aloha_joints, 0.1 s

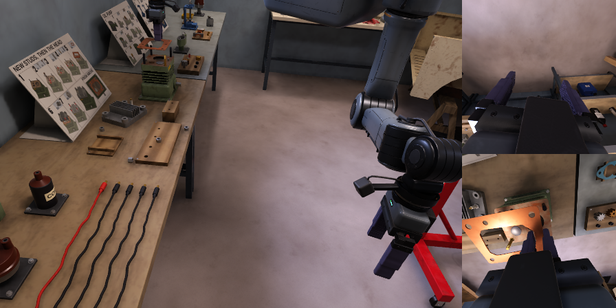R joints 69 123 -112 82 -52 16 101, -4 -762 252, 0 0 -100, -76 -65 0, 19. L joints -3 -2 31 113 19 -105 69, 361 441 193, 13 -4 -99, 87 48 9, 94. Torso joints 627. Base. Camera 880 488 673, -63 -54 -57, -69 72 8
[-0.047, -0.039, 0.536, 1.974, 0.336, -1.840, 1.210, 1.00, 1.210, 2.151, -1.961, 1.429, -0.904, 0.281, 1.767, 0.20, 0.627, 0.000, 0.000, 0.000]

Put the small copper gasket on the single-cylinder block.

[-0.047, -0.039, 0.535, 1.974, 0.336, -1.840, 1.211, 1.00, 1.235, 2.124, -2.039, 1.344, -0.857, 0.323, 1.730, 0.00, 0.627, 0.000, 0.000, 0.000]
